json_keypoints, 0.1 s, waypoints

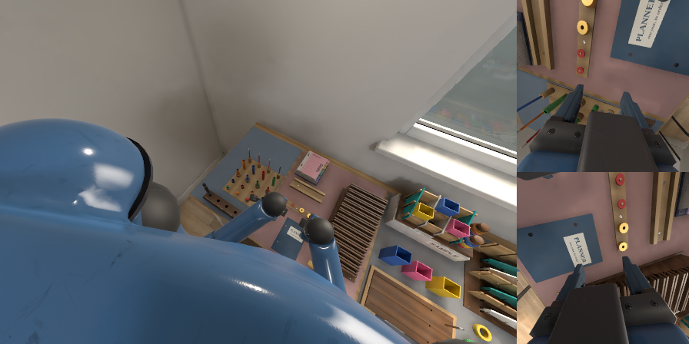R 334 -78 832, 30 0 -95, 95 -13 30, 70. L 353 69 830, 29 -1 -96, -95 13 -29, 70. Base. Camera 92 36 1555, 47 22 -86, 43 -90 0
{"right": {"points": [298.1, -77.5, 946.9, 291.2, -72.2, 819.1, 376.4, -83.6, 845.7]}, "left": {"points": [317.8, 70.4, 944.9, 310.4, 75.0, 817.1, 395.7, 63.8, 843.4]}, "base": [0.0, 0.0, 0.000]}

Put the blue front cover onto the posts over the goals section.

{"right": {"points": [298.3, -81.6, 946.5, 290.9, -75.4, 818.7, 376.3, -86.8, 844.9]}, "left": {"points": [317.5, 66.4, 945.4, 310.0, 71.7, 817.5, 395.4, 60.3, 843.8]}, "base": [-0.3, -31.4, 0.007]}
